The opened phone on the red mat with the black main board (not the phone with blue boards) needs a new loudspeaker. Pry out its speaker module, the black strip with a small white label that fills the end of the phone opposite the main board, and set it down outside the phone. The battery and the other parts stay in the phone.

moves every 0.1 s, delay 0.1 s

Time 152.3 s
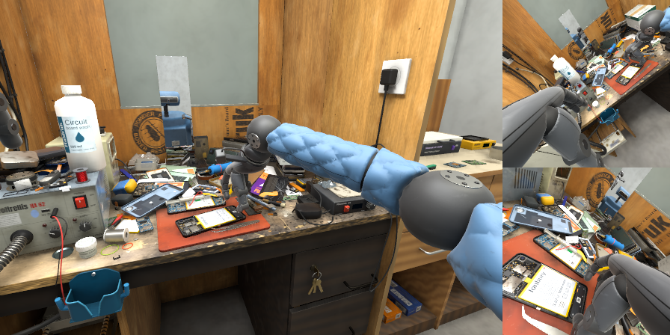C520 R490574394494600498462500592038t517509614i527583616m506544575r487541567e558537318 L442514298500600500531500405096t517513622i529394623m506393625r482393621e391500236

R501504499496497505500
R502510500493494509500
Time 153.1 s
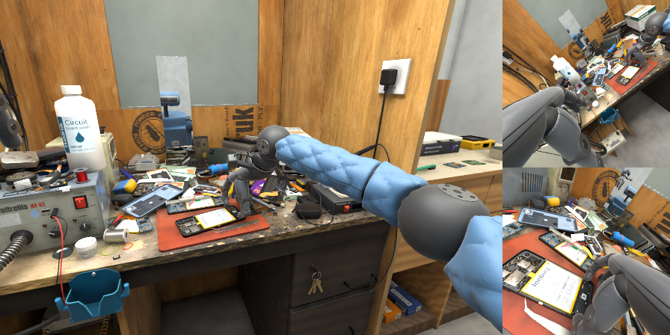C520 R490579395486599490456502590038t517509614i527583616m506544575r487541567e559541319 L442514298500600500531500405096t517513622i529394623m506393625r482393621e391500236

hold
R501502498499500500500
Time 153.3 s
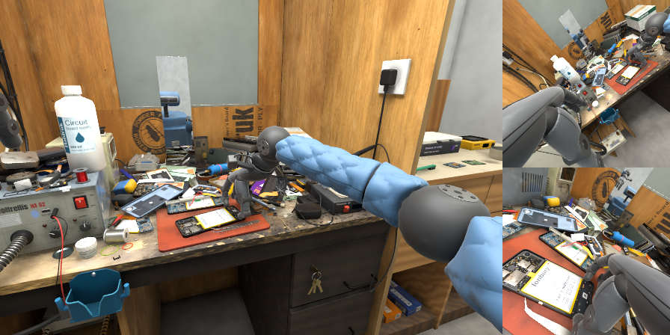C520 R490579395486599491456502590038t517509614i527583616m506544575r487541567e559542319 L442514298500600500531500405096t517513622i529394623m506393625r482393621e391500236

Rt500500501
hold
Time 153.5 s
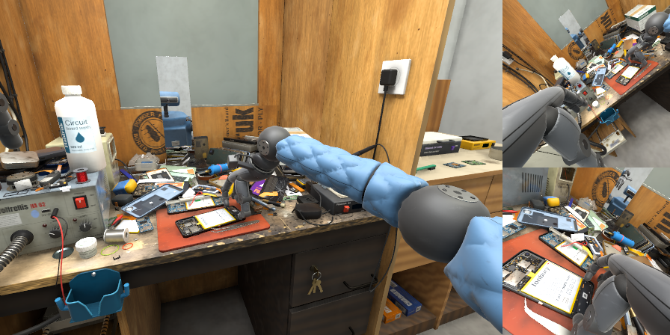C520 R490579395486598490456502590038t517509614i527583616m506544575r487541567e559542319 L442514298500600500531500405096t517513622i529394623m506393625r482393621e391500236

Rt500503496i500497496
R501503498t500503499i500498500
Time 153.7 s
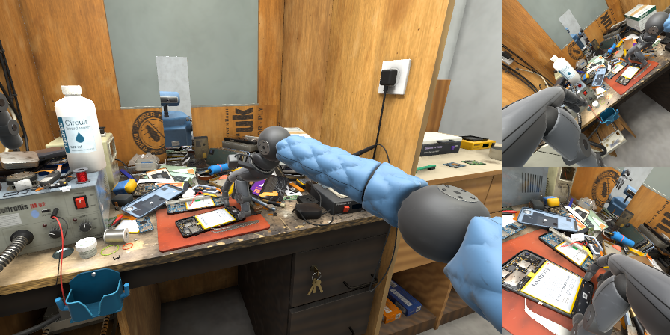C520 R490579395486598490456503590037t517510614i527583615m506544575r487541567e559542319 L442514299500600500531500405096t517513622i529394623m506393625r482393621e391500236

Rt500507500i499493500m500500498r500500498
Rt500510501i499489500m500500497r500500497
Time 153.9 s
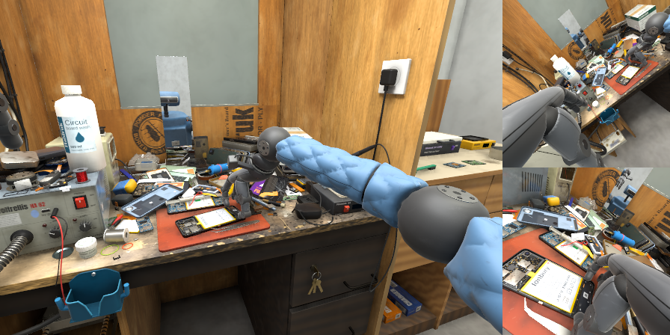C520 R490579395486598490456503590036t517510613i527582614m506544575r487541567e559542319 L442514299500600500531500405096t517513622i529394623m506393625r482393621e391500236

Rt501512500i499488499
R501503498t501511499i499488498m500500497r500500497
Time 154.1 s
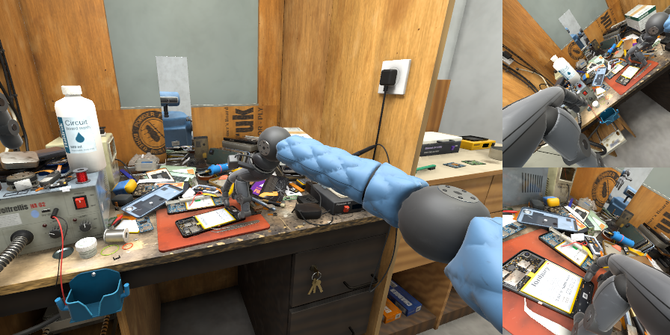C520 R490579395486598490456502590035t516511614i527582615m506544573r487541565e559542319 L442514298500600500531500405096t517513622i529394623m506393625r482393621e391500236

Rm500500497r500500497
Rm500500497
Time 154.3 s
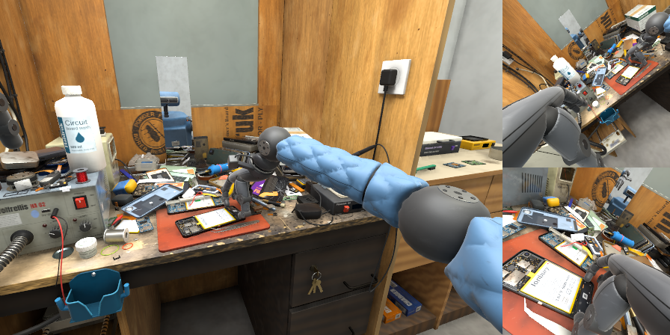C520 R490579395485598491456502590035t516512614i527582615m506544570r487541562e559542320 L442514299500600500531500405096t517513622i529394623m506393625r482393621e391500236

Rm500500497r500500497
hold
R501502498t502511498m500500497r500500497
